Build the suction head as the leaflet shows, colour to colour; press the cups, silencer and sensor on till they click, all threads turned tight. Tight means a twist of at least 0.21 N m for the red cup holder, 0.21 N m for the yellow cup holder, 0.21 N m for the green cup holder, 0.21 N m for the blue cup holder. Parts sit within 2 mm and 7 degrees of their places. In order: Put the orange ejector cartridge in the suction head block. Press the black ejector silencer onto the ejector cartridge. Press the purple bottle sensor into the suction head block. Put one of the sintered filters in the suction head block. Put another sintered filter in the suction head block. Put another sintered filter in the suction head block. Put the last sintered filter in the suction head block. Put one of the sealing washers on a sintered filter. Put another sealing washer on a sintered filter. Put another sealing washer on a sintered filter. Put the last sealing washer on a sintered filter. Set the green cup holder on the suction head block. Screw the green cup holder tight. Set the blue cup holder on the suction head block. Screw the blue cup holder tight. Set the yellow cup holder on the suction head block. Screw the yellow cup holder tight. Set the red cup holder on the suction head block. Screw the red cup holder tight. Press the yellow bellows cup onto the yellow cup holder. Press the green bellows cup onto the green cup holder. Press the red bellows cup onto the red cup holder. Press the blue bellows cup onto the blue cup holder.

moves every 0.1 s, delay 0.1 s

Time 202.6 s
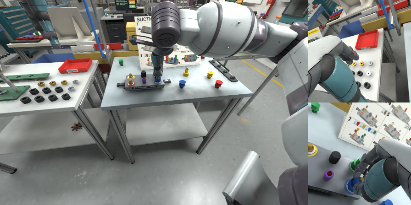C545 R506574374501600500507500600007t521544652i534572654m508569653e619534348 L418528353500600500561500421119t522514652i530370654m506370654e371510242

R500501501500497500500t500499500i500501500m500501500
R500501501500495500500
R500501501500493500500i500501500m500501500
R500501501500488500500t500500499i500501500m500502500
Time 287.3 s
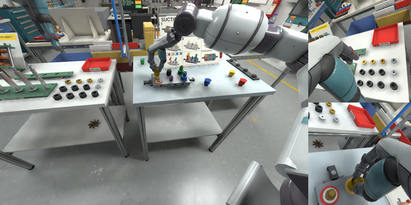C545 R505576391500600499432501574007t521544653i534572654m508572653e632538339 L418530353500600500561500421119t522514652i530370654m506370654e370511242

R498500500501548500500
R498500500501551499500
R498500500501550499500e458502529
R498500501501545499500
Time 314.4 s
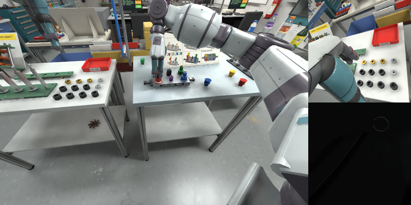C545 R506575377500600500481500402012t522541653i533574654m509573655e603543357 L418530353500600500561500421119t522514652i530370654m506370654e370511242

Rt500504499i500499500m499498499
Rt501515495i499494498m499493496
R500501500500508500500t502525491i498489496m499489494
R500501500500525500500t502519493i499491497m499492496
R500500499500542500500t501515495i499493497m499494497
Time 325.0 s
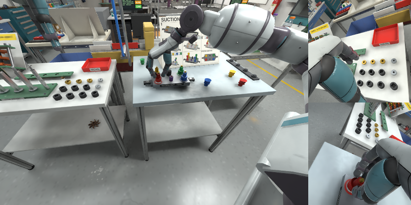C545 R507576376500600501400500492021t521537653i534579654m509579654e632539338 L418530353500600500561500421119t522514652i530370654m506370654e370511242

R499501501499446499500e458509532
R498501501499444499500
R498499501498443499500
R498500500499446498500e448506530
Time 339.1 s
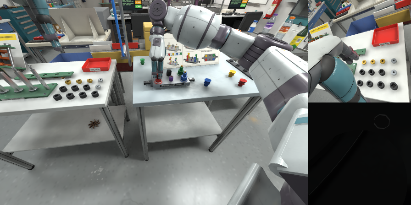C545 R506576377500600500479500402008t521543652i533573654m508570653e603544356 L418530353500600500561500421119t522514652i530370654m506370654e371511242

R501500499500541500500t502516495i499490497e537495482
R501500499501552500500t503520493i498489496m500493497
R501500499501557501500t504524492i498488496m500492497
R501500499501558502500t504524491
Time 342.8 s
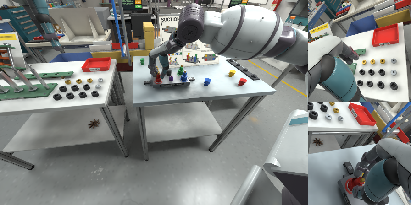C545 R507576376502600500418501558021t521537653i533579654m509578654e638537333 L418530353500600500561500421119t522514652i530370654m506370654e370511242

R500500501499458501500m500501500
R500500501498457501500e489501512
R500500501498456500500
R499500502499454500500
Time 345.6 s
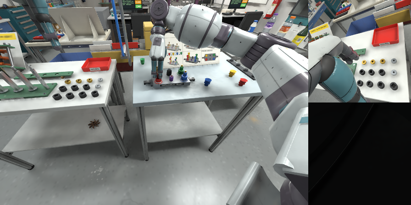C545 R507576377501600500465500406007t521544653i533573654m508571653e607543355 L418530353500600500561500421119t522514652i530370654m506370654e371511242

R501500498501555501500t503522492i499491497m500493497
R501500498501558501500t502521492i499492497m500494497e554489467
R501500498500558501500t502520493
R500500498500555502500i498493498
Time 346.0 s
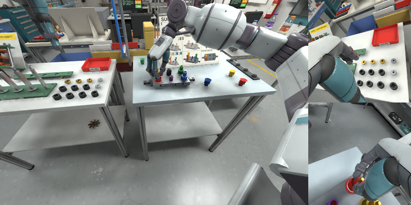C545 R507575377503600500410503457008t521544653i534573654m509572653e625539343 L418529353500600500561500421119t522514652i530370654m506370654e370511242

R500500498501550502500
R499500498501547502500t504520493
R499501498501545502500t504519493
R499500499501543502500
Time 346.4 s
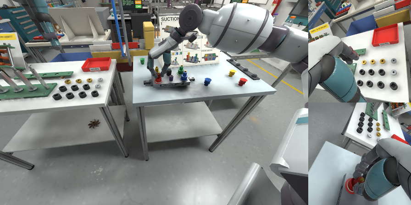C545 R507576376502600500402502521008t521544653i533573654m509572653e636537334 L418529353500600500561500421119t522514652i530370654m506370654e370511242

R499500499501543501500
R498501499501543501500
R498501499501544500500
R498501499501545500500e482501517
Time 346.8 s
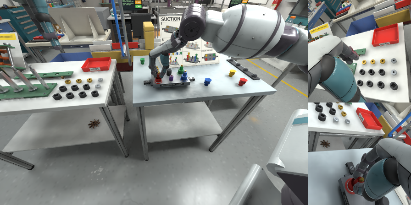C545 R507576376501600499431501572008t521545653i533573654m509572653e637537334 L418529353500600500561500421119t522514652i530370654m506370654e370511243

R498501500501548500500
R498500500501550500500
R498501500501550499500t504520493i498492497
R498501500501545499500e452505533
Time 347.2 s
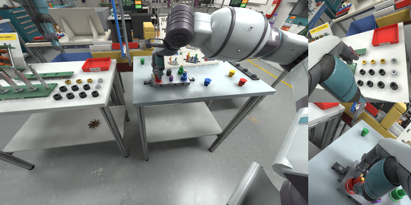C545 R507576376499600499490500599008t521545653i533573654m509572653e624539344 L418530353500600500561500421119t522514652i530370654m506370654e370511243

R498500500501529499500
R499500501
hold
hold
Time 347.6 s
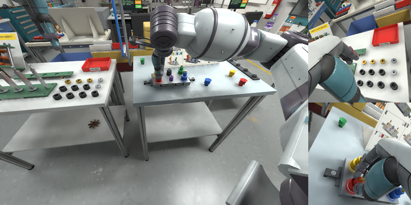C545 R506576376500600500515500599008t520545653i533573654m509572654e617540350 L418529353500600500561500421119t522514652i530370654m506370654e371511242

hold
R500500501500499499500t503509498i499496499m500496499
R500500501500498499500t500499500i500501500m500500501
R500500501500497500500m500501500
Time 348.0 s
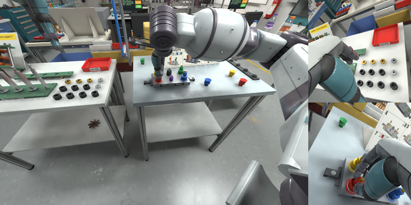C545 R507576376501600500514499599009t520543653i533573654m509573654e616540350 L418530353500600500561500421119t522514652i530370654m506370654e371511242

R500500500499496500500i500501500
R500494500499493500500t500500499i500501500m500502500
R500488500500488500500t500499500i500502500m500502500
R500488500500476501500t500494500i500506500m500506500
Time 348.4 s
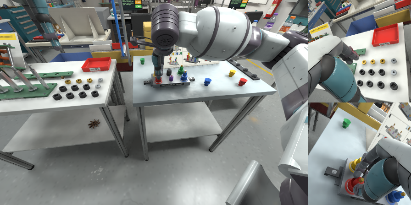C545 R506574376501600500504500600013t519541653i533575654m509575654e619539348 L418530353500600500561500421119t522514652i530370654m506370654e371511242

R501493500500464501500t501490500i500509500m500510500
R502498500499455500500t502488500i500512500m500512500
R502498501500451501500t501490500i500509500m500509500
R501499501499452501500
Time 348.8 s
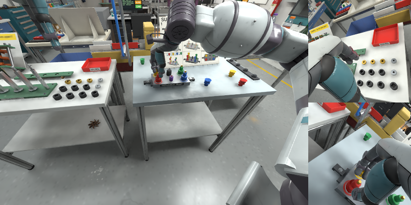C545 R506572376502600500449501586037t521530653i533587654m509587654e632538338 L418529353500600500561500421119t522514652i530370654m506370654e370511242

R501499502499455502500
R500499501499457502500t501499500
R501500502499457502500
R501500501499457501500
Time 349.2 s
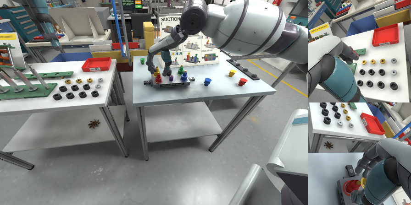C545 R507572376502600501409501542041t521527653i533589654m509589654e637537333 L418530353500600500561500421119t522514652i530370654m506370654e370511242

R500501502498456501500e490500511
R499501501498455500500
R499500502499453500500
R499501501499449499500
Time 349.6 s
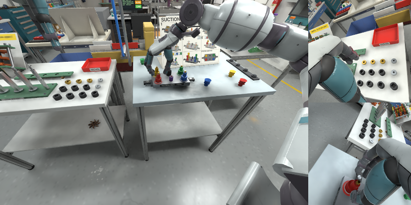C545 R507572376500600501402501481041t522527653i533589654m509589654e631538339 L418530353500600500561500421119t522514652i530370654m506370654e370511242

R499500501498446499500
R498501500498444499500e450508534
R498500500498445498500
R498500500499449498500
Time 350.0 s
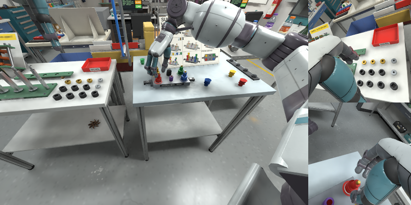C545 R507572377499600501441500419041t522527653i533589654m509589654e614541351 L418530353500600500561500421119t522514652i530370654m506370654e371511242

R498501500499458498500
R499506500500475498500e475502512
R500510499
R501511499
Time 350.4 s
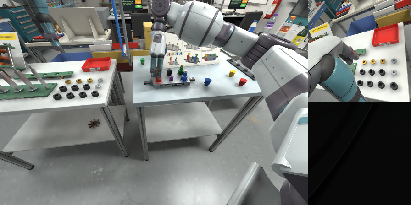C545 R506574377500600500476500403041t522527653i533589654m509589654e604543356 L418530353500600500561500421119t522514652i530370654m506370654e371511242

R501512499
R500512500
R500512500
R500512500
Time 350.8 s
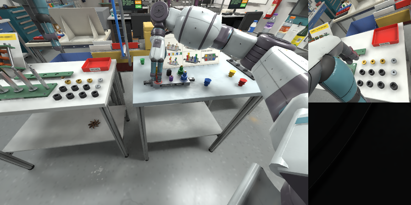C545 R506578377501600500476501403041t522527653i533589654m509589654e604544356 L418530353500600500561500421119t522514652i530370654m506370654e371511242

R500510500
R500506500
hold
hold
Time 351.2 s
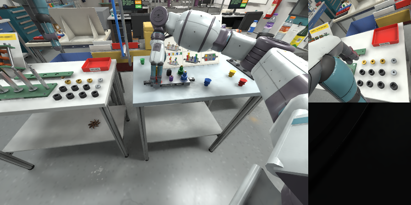C545 R506581377501600500476501403041t522527653i533589654m509589654e604545356 L418530353500600500561500421119t522514652i530370654m506370654e371511242

Ri500501500
Rt500503500i500497500m500497500
Rt500504500m500496500
hold
Rt500503500i500497500m500496500
Rt500503500i500497500m500496500
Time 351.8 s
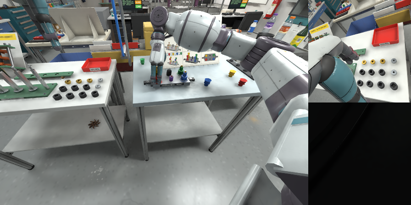C545 R506581377501600500476501403034t522531653i533586654m509585654e604545356 L418530353500600500561500421119t522514652i530370654m506370654e370511242

Ri500497500m500496500
Rt499503500i500497500m500496500
Ri500497500m500496500
Rt500498500i500497500m500496500
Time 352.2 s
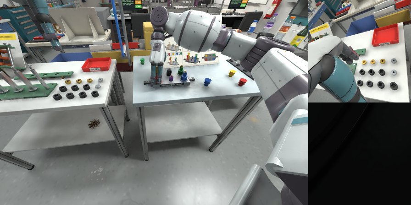C545 R506581377501600500476501403027t522533653i533582654m509580654e604545356 L418530353500600500561500421119t522514652i530370654m506370654e371511242

Ri500497500m500501500
Ri500496500
Rt500502500i500501500m500499500
Rt501516497i499495499m500492498
Rt502527492i498489496m500486495
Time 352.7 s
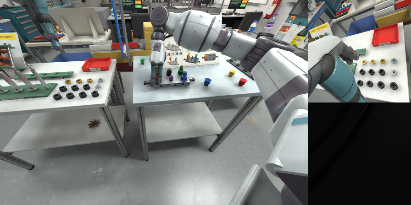C545 R506581377501600500476501403025t522534653i533580654m509578654e604545356 L418530353500600500561500421119t522514652i530370654m506370654e370511242

Rt503527491i498487496m499487494
Rt503527491m499487494
R500500499500507500500t504529490i498486496m499485494
R500499499500516500500i498486495
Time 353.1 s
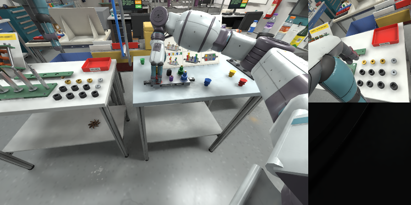C545 R506581377501600500473500404022t521536652i533579654m509577654e605545355 L418530353500600500561500421119t522514652i530370654m506370654e371511242

R501499499500523500500
R501499499500525501500t504530489e524494488
R501499500500525501500
R500499499500525501500
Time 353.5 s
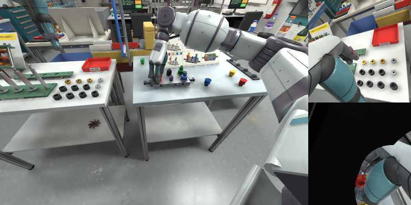C545 R506581376501600500445501417022t519536652i533578654m509578654e613543351 L418530353500600500561500421119t522514652i530370654m506370654e370511242

R500499499500525501500
R500499499500526501500
R500499500500526501500t510530490m499484493
R500499500501526501500
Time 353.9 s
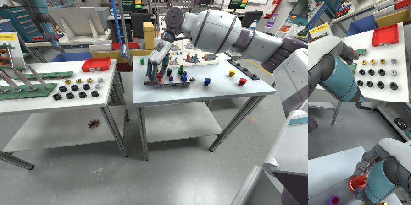C545 R506581376501600499420500440021t515536652i533577653m509578654e622542346 L418530353500600500561500421119t522514652i530370654m506370654e370511242

R500499500501525501500
R500499499501525501500t513530490
R500499500500519501500
hold
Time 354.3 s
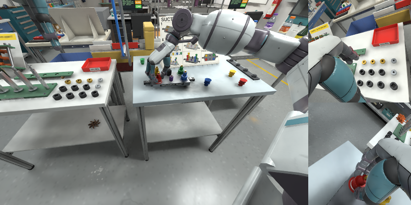C545 R507581376501600500405501468020t516537652i533576653m509578654e629541340 L418529353500600500561500421119t522514652i530370654m506370654e370511242

hold
R499499501501507500500t514530489i498490497m499483492
R499499501501514500500
R500499501500518500500
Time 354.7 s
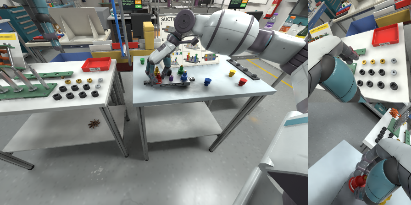C545 R506581376501600500403501477020t516537652i534576653m509578654e631540339 L418530353500600500561500421119t522514652i530370654m506370654e370511242

R500499501500518501500t515530489
R499500501500512500500
R499499501501506500500
Rt516530489
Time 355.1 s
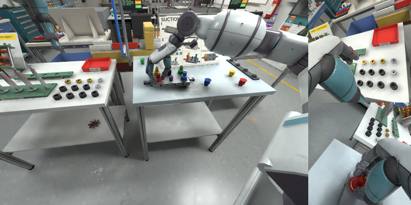C545 R506581376501600500400501492020t516537652i534576653m509579654e634539337 L418529353500600500561500421119t522514652i530370654m506370654e370511242

hold
R500500501t517530489
R500500501500507500500
R500500501500517500500
